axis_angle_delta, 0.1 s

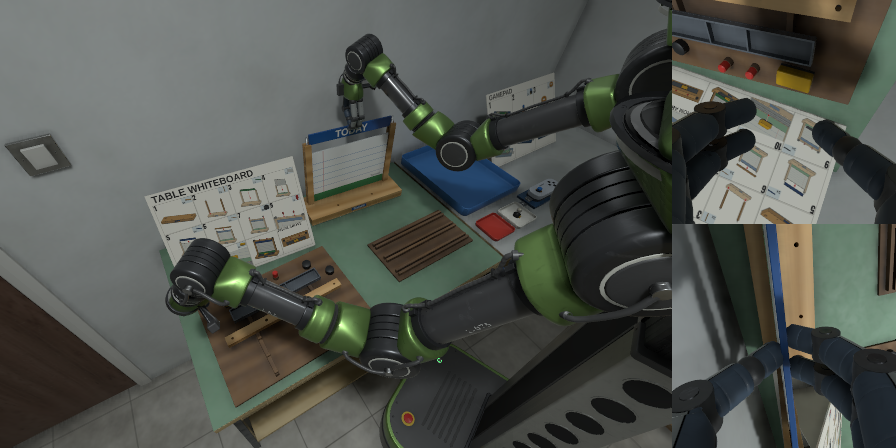R 715 -239 310, -9 4 -100, -88 46 9, 0, tips 0 -8 145, 12 8 147, -12 8 146. L 634 401 204, 26 -41 -87, 38 88 -29, 37, tips 0 28 145, 12 -27 146, -12 -27 146. Base. Camera 183 557 874, 40 -55 -73, -80 -60 1

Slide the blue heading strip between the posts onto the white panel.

right position: 0.0 0.0 -0.3; thumb: 0.0 2.0 -1.1; index: 0.0 -1.8 -0.9; middle: 0.0 -1.8 -1.0
left position: 0.0 0.0 0.0; thumb: 0.0 0.0 0.0; index: 0.0 0.0 0.0; middle: 0.0 0.0 0.0
base: 0.0 0.0 0.0
